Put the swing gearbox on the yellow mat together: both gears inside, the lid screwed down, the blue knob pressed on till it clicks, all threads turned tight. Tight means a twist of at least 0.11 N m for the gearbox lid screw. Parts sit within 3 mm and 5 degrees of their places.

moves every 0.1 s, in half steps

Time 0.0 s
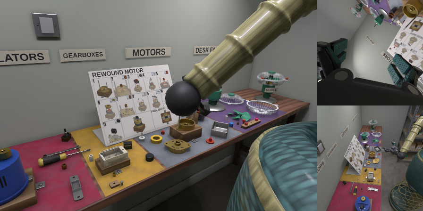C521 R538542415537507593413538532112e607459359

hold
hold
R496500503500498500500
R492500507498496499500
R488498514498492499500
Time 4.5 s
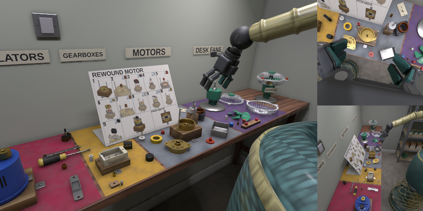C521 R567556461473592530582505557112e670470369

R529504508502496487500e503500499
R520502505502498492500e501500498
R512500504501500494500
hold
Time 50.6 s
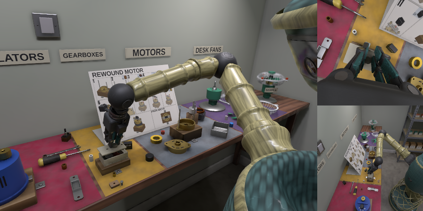C521 R457603419475591534576497564019e573533461

R500490500501500498500
R500488500
R501490498
R501494498
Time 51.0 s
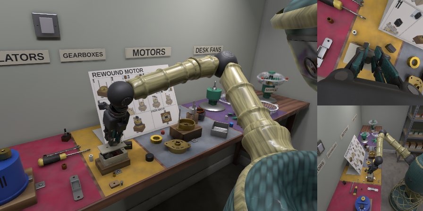C521 R457601419476591534576496564019e573532460

hold
hold
hold
R498504499
R498508499
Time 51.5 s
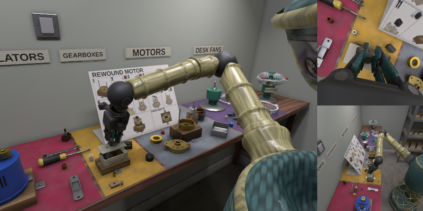C521 R457601419476591534576496564019e573532460

R498510499
R501512498
R501512498498500499500
R500512500496500498500
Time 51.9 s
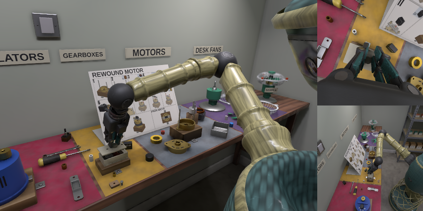C521 R457603419476591533576497564019e573532461

R500500500500500500500
hold
hold
hold
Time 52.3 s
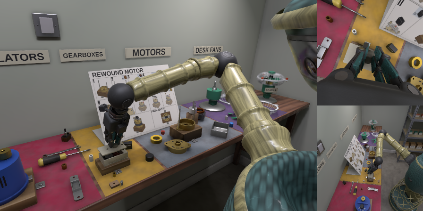C521 R457603419476591533576497564019e573532460

hold
hold
R498496499
R498490499
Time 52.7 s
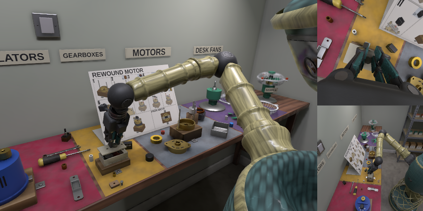C521 R457602419476591533576497564019e573532460

R501488498
R501490498
hold
hold
hold
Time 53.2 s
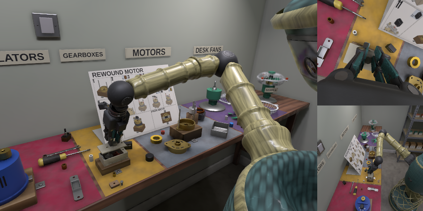C521 R457601419476591533576497564019e573531460

R502500501
R504504502503502499500
R505508503
R504510502
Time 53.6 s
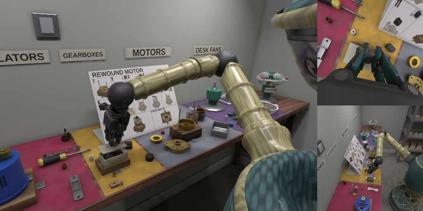C521 R458602420476591535577496564019e573531460

R502510501
R500510500498500499500
R498510499496500498500
R498510499496500498500
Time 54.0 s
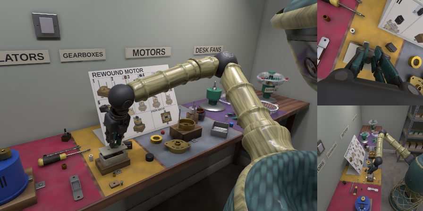C521 R458604420477591533577496564019e573532461

R500510500497500496500
R500510500496500495500
R498512499493500496500
R498510499495500497500
